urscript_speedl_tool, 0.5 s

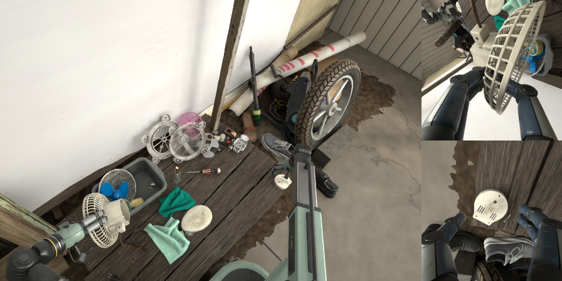R 469 1178 602, 0 100 0, -86 0 50, 95, tips 0 -56 146, 12 55 147, -12 56 147. L -290 876 279, 47 56 68, -73 68 -7, 0, tips 0 8 144, 12 -5 146, -12 -6 146. Camera 1340, 7 82 56, 100 -8 0

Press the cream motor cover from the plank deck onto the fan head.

speedl(in_tool([0.001, -0.001, 0.005, 0.01, 0.00, 0.00]), a=5) # right
rq_move(59) # right
set_thumb([0.000, -0.021, -0.003]) # right
set_index([0.000, 0.020, -0.003]) # right
set_middle([0.000, 0.020, -0.003]) # right
speedl(in_tool([0.000, 0.000, 0.000, 0.00, 0.00, 0.00]), a=5) # left
rq_move(255) # left
set_thumb([0.000, 0.000, 0.000]) # left
set_index([0.000, 0.000, 0.000]) # left
set_middle([0.000, 0.000, 0.000]) # left
